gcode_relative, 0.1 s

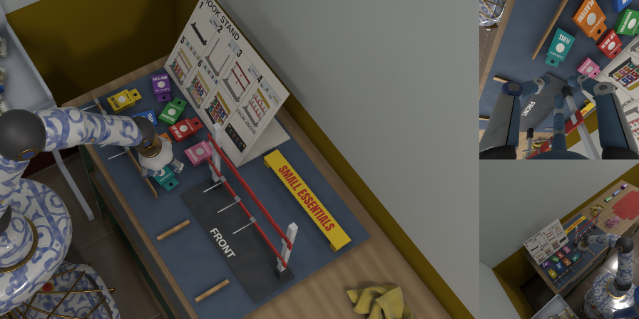R 501 -22 149, 25 6 -97, 96 11 25, 32, tips 0 -24 147, 21 12 146, -21 12 147. Base. Camera 158 -778 1674, 30 38 -87, 84 -54 5

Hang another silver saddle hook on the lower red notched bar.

G91 G1 X-6.5 Y23.8 Z-8.1 A-0.4 B1.3 C-1.0 S32.5
